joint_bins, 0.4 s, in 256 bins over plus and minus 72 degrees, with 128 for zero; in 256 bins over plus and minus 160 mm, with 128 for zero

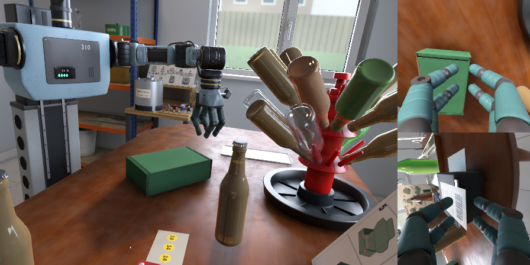R joints 85 82 -127 45 9 52 -102, 484 -663 830, 79 24 -56, -54 -16 -83, 31, tips 19 -24 131, 19 24 131, -19 24 131, -19 -24 131. L joints 93 29 -92 73 -88 89 31, 570 151 907, 2 0 -100, 97 -22 2, 15, tips 19 16 131, 19 -16 131, -19 -16 131, -19 16 131. Torso joints 621. Base. Camera 983 -517 1136, -53 80 -29, 82 57 7

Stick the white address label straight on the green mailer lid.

127 127 128 127 129 128 128 72 128 128 128 128 128 128 128 128 128 128 128 128 128 128 128 128 128 128 128 36 128 128 128 128 128 128 128 128 128 128 128 128 128 128 128 128
